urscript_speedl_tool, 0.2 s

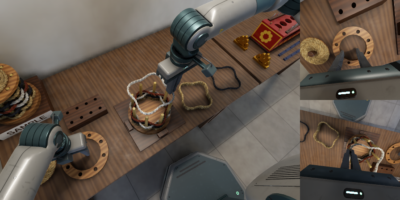R 103 507 306, 0 100 1, -81 0 -59, 6. L -237 657 95, 0 100 0, 94 0 33, 50. Base. Camera 701, 5 89 45, 100 -5 0

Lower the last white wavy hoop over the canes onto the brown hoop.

speedl(in_tool([0.011, 0.008, 0.007, 0.00, 0.00, 0.00]), a=5) # right
rq_move(254) # right
speedl(in_tool([0.000, 0.000, 0.000, 0.00, 0.00, 0.00]), a=5) # left
rq_move(156) # left
set_base([0.000, 0.000, 0.00])
